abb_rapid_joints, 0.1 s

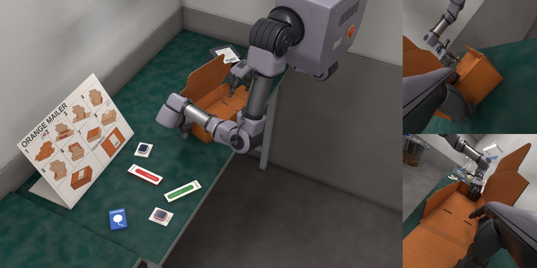R joints -6 -3 99 50 -87 -79, 349 -89 810, -2 28 -96, 18 95 27, 71, tips 15 -12 122, 26 105 125, 5 43 74, -11 40 66, -27 37 60. L joints -6 15 98 63 -86 -100, 354 217 799, 18 -19 -97, 14 98 -16, 9, tips 15 -39 122, 22 -64 125, 5 -63 124, -12 -62 122, -32 -63 109. Torso joints 551. Base. Camera -524 1213 2112, 45 -54 -71, -77 -64 0
T_ROB_R: MoveAbsJ [-5.8,-2.9,99.3,49.6,-87.2,-78.5], vmax, fine, tool0;
T_ROB_R: g_MoveTo 71.3;
T_ROB_R: Set_thumb [15.2,-12.1,122.3];
T_ROB_R: Set_index [25.9,105.0,124.6];
T_ROB_R: Set_middle [5.0,43.4,74.5];
T_ROB_R: Set_ring [-11.3,40.0,66.3];
T_ROB_R: Set_little [-27.0,37.4,60.0];
T_ROB_L: MoveAbsJ [-5.9,15.4,97.7,62.9,-86.2,-100.4], vmax, fine, tool0;
T_ROB_L: g_MoveTo 9.4;
T_ROB_L: Set_thumb [14.8,-39.0,121.8];
T_ROB_L: Set_index [22.0,-63.7,124.7];
T_ROB_L: Set_middle [5.0,-63.2,124.3];
T_ROB_L: Set_ring [-12.1,-62.4,121.8];
T_ROB_L: Set_little [-31.5,-63.4,108.9];
Set_torso [551.4];
Set_base [0.0,0.0,0.0];

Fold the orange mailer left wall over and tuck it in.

T_ROB_R: MoveAbsJ [-5.4,-1.5,96.3,54.1,-85.7,-81.3], vmax, fine, tool0;
T_ROB_R: g_MoveTo 56.7;
T_ROB_R: Set_thumb [9.2,-5.7,123.3];
T_ROB_R: Set_index [25.9,104.6,124.2];
T_ROB_R: Set_middle [5.0,43.4,74.4];
T_ROB_R: Set_ring [-11.7,40.2,66.6];
T_ROB_R: Set_little [-26.9,37.1,60.1];
T_ROB_L: MoveAbsJ [-5.5,16.7,96.1,67.1,-85.9,-101.5], vmax, fine, tool0;
T_ROB_L: g_MoveTo 0.0;
T_ROB_L: Set_thumb [18.1,-60.6,112.2];
T_ROB_L: Set_index [22.1,-54.1,121.4];
T_ROB_L: Set_middle [5.0,-55.6,121.2];
T_ROB_L: Set_ring [-12.1,-57.0,119.8];
T_ROB_L: Set_little [-31.9,-63.2,108.9];
Set_torso [550.5];
Set_base [-0.1,-0.1,0.0];
